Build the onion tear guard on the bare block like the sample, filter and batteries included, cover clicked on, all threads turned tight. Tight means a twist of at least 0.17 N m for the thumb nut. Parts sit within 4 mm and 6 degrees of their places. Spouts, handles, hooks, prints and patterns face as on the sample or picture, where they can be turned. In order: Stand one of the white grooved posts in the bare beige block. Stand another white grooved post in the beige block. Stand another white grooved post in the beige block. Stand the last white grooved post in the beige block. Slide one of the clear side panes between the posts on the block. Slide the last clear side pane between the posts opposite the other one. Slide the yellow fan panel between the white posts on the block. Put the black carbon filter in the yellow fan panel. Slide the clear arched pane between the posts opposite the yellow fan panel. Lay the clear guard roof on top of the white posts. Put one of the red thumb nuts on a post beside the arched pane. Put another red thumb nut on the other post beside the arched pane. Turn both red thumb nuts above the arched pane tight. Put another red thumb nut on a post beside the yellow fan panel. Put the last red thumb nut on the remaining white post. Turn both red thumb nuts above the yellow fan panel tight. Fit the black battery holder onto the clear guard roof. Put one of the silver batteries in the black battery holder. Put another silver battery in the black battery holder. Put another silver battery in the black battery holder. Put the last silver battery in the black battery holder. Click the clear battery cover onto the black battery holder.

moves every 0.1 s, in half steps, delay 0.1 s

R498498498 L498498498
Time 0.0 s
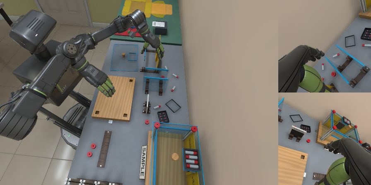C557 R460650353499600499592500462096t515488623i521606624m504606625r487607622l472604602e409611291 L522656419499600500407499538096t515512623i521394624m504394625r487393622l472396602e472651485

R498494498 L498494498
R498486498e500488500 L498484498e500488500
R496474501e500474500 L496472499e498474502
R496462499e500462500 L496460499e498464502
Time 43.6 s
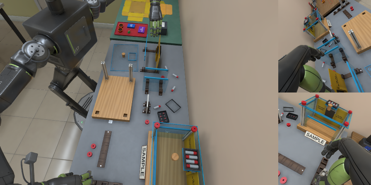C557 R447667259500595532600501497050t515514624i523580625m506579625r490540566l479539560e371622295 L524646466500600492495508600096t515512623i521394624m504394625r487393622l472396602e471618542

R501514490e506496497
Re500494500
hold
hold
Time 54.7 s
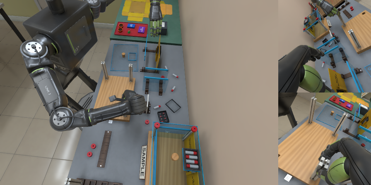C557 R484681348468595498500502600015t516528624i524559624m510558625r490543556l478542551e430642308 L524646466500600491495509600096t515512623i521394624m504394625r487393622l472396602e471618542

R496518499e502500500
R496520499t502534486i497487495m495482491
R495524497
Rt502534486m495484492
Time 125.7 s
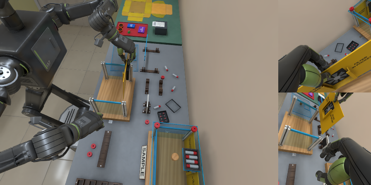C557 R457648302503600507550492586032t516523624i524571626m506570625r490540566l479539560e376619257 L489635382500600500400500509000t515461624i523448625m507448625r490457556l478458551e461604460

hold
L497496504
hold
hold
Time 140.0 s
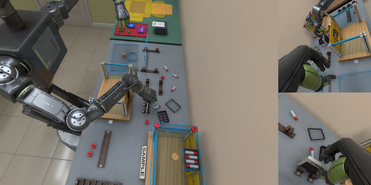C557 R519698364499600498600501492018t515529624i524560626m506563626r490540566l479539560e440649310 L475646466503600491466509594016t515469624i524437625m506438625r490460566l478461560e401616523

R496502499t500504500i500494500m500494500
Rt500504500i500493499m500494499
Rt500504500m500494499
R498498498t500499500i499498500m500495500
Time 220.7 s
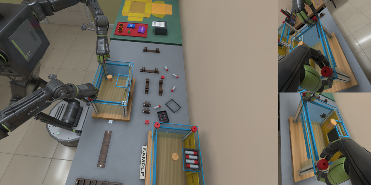C557 R439673351499600498564502576032t515523624i524571625m506570625r490540566l479540559e374614277 L447671421500600501489499599032t515476624i524430625m507430625r490460566l478460559e414615511

R498496500500418500500l500499500 L496496499500428500500e491480509
R498496502500412498500 L496496499500428500500e500516502
R498500502500406500500 L498500502500422500500l501501500e507534497
R500498502502404500500e567508539 L502498500500416500500
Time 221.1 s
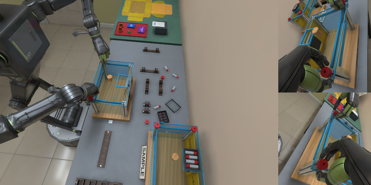C557 R439672350500600498517502599032t515523624i524570625m506570625r490540566l479539559e380615280 L446671421499600501446498584032t515476624i524430625m507430625r490460566l478460559e412611513

R500498502502402500500 L500498500500406500500
R500496502500400498500 L500494498500400498500
R498500502498398500500 L498500498500398498500
R498498502498398500500e566496565 L498498498500396498500e556498406
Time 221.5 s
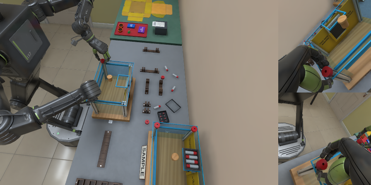C557 R439672351500600500448500585032t515523624i524570625m506570625r490540566l479539559e395618290 L446671421499600501405498532031t515476624i524430625m507430625r490460566l479461559e418613506

R498498502500400500500 L498498500500396500500e549490398
R498496500500404500500 L498498502502402500500e538468401
R496498499498436500500 L496498501502434500500e523470435
R498496502
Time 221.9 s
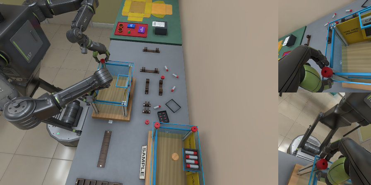C557 R440672351499600500402499522032t515523624i524570625m506570625r490540566l479539559e407617302 L446671421500600500411500454031t515476624i524430625m507430625r490460566l479461559e428611486

R498498502500496500500
hold
R498498502
Rt500505500i500495500m500496500 Lt500495500i500504500m500505500
R496498501500502500500
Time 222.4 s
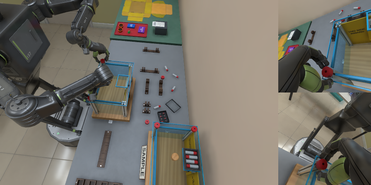C557 R439672351499600500401499517032t515523624i524570625m506570625r490540566l479539559e408616304 L446671421500600500414500449031t515476624i524430625m507430625r490460566l479461559e429609483

R496498501500508498500t500505500i500495500m500496500 L500498502500506500500t500495500i500505500m500505500
R496498501498538498500t500501500i500495500m500496500 L502498502500538500500t500495500i500505500m500505500
R496498501498572500500t500499500i499500500m500496500 L500498502500574500500t501500500i500505500m499500500
R496498501500590500500i499500500m500496500 L498498502500590500500t501493498i500502499m500502499
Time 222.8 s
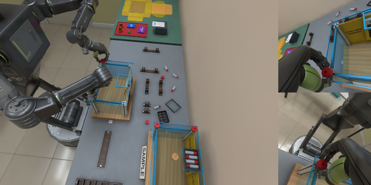C557 R439672351500600500404500529023t515527625i524565626m506565625r490540566l479539559e407617302 L447671421499600500409499460023t515473625i524435626m507435625r490460566l479461559e428609486

R498500502500594500500t500502500i500498500m500501500 L496500501500594500500t501485495i499504498m500505497r500500497l500499498
R500498500500594500500t501511498i500494499m500498499r500500499 L496500501500596500500t501478493i498508497m500509496l500500497
R498498500500594500500t502518495i499491497m500494497r500500497l501501498 L498498500500596500500i498509497l501500497
R498500500500594500500t503522493i498489496m500491496 L498498500500594500500i499510497r500500497l501500498
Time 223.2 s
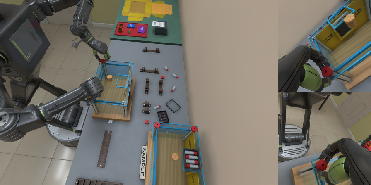C557 R439672351500600498443501582022t514527625i524564626m506564625r490540566l479539559e396619291 L447671421499600501404499526020t516470624i524435625m506436625r491460563l479461558e420609503

R498498500500594500500t504520494r500500497l501500497 L498498502498588500500t500482494l501499498
R498498500500594498500i498488497m499491497r500500497l500500498 L498498502498582502500r499500497l500500498
R498498502500592498500r500500497l500500498 L498498500498576502500
R498498502500592500500t504520494r500500497l500500498 L500498500498574500500r500500497l500500498
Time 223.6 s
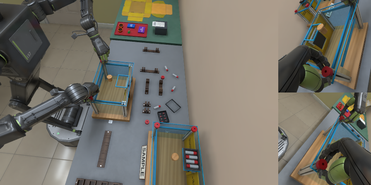C557 R439672351499600498510502599019t514529624i524564625m506562624r490540562l479539556e382618281 L446671421499600502440498580020t515470624i524435625m506436625r490460561l479460555e413609512

R498500502500588500500 L500498500500578498500
R498500502500584500500i498488496m500493497r500501497l500501498 L498498502500584498500
R498498502500578500500 L498498502500590500500r500499498l500499499
R500500500500576500500 L498498502500594500500
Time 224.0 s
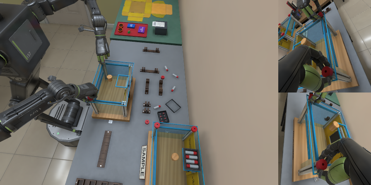C557 R439673351498600498568503573019t514528624i524563626m506562625r491540559l479540554e374617277 L447671421501600502492498600020t515470624i524435625m506436625r491460558l479460553e414612511

R500500500500582500500r499501499l500501498 L496498499500596500500
R498500500500588500500 L496498499500596500500r499499499l500499499
R500500500500592500500 L496498501500594500500
R500500500500594500500r500501499l500501499 L498498502500594500500
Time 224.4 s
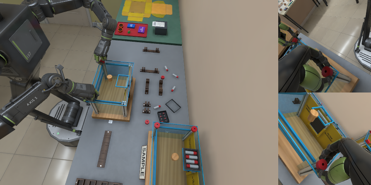C557 R439672351498600498595503530019t514528624i524563626m506562624r490541557l478541552e378618279 L446671421501600501551499586020t515470624i524435625m506436625r490459557l479459552e422619500

R498500502500594500500 L498498502500596500500r500498499
R498500502500594502500 L497498504500596500500
R498498500498584502500 L497498504500584498500
R498498502498550502500 L498498502500548498500
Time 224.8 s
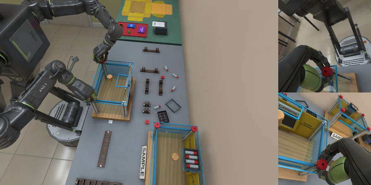C557 R439672351499600500590501456019t514528624i524563626m506562624r490542556l478542551e393620288 L446671421500600499597500524020t515470624i524435625m506436625r490457556l478459551e429621484

hold
Rm500494498r500501499
Rt504515496i498491497m500496499 L496498501500500500500
L498498502
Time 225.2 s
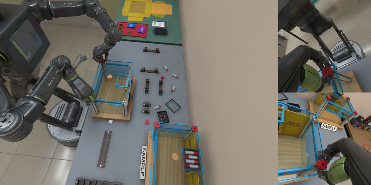C557 R439672351499600500578501438019t514528624i524563626m506562625r490542556l478542551e398621293 L446671421501600499600499503020t515470624i524435625m506436625r490457555l478459551e431621480

hold
R498500502498500500500t502510498i499494498m500497499 Lt500488496i499506498m500506498e500494498
R495500503498498500500t500502500i500498500m500499500 L500498502502498500500t500497500i500501500m500501500
R495500503498496500500t500499500i500501500m500502500 L502498502504494501500t500501500i500498500m500498500
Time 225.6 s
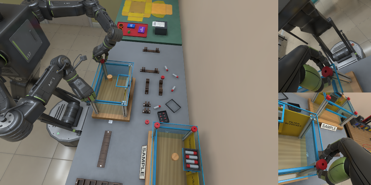C557 R439672351498600499578501438020t515528624i524564626m506562625r490543555l478542550e399621293 L446671421500600498600500503020t515471624i524435625m506436625r490457555l478459551e431620480

R495500503498492500500t500497500i500503500m500504500 L500500502504492501500t500503500i500496500m500496500
R498500502498478500500t500495500i500507500m500507500r500499501l500500501 L498498502502480500500t500503500
R498500502500446500500m500506500r500498504l500498504 L498498502500444500500
R498498500502416500500i500505499r500497505l501497504 L498498502498414500500t500502500m500499500r500501502l500501502e476504571
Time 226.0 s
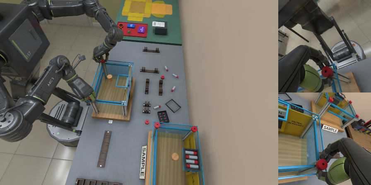C557 R439672351499600498581500442025t514526625i524566626m506565625r490543555l478542551e398621292 L447671421500600501600500508026t515473624i524432625m506433625r490457555l478459551e430620480

R496498499502402500500t501500499r500499506l501499503e411486437 L497498504498402500500m500499500r500502506l501502505
R496498501500400500500t501501500l501498503 L497496504500400500500i499499500r500501504l500501504
R498498502500402498500r500500502l501498503 L498496502500400500500t500501500m500499500r500503504e459492578
R500498500502406498500i500499500r500500502l501499503e444488473 L500498502498402500500r500502504l500500502e474492547
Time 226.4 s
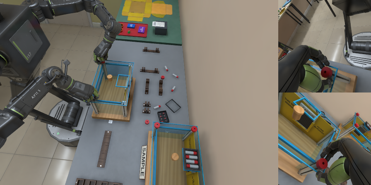C557 R439673351498600498600502498033t515523624i524572625m506570625r490540562l478540555e381618280 L446671421500600501577500564029t515475624i524431625m507431625r490459559l479460554e424621496

R500496498502414498500i500498501r500500502 L498498502498406500500
R500496498502420498500r500500502e485496492 L497498504498408498500e459476556
R500496500502424500500r500500502l500500501 L495498503498414498500r500500502l500500502
R500496500500426500500 L496496499498420500500
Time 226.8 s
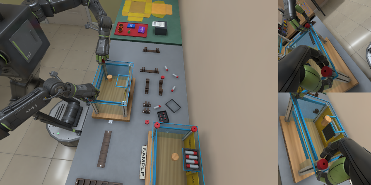C557 R439673351499600498575502566032t515523625i524571626m506570625r490540565l479538558e373617277 L447671421499600501507499600031t515476624i524430625m507430625r490461564l478460557e415617510

R500498500500422500500l500501501e531500511 L496498499498424502500r500499501
R498498500500416500500 L498496500500428500500r500499501l501500501
R498498502502410498500 L498498502500426500500
R497498504502410500500e561510534 L498498500500422500500
